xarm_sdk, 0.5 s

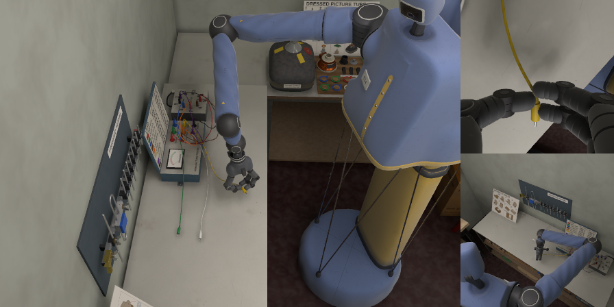R 599 -61 881, -7 11 -99, -98 -21 5, 0, tips 0 -13 158, 15 4 160, -15 12 161. Base. Camera 898 1048 2503, -14 -62 -77, -97 24 -2
arm.set_servo_cartesian([599.2, -61.0, 880.8, 177.2, 6.9, -78.3])
arm.set_gripper_position(0)
arm.move_thumb(0.0, -13.5, 158.2)
arm.move_index(15.2, 3.7, 159.7)
arm.move_middle(-15.2, 12.0, 160.6)
base.move(0.0, 0.0, 0.0)

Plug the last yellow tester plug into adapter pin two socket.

arm.set_servo_cartesian([613.5, -104.7, 948.9, 159.7, 17.7, -116.5])
arm.move_thumb(0.0, 6.7, 145.3)
arm.move_index(15.2, -11.6, 149.7)
arm.move_middle(-15.2, -6.8, 150.4)
base.move(0.1, 0.0, 0.0)
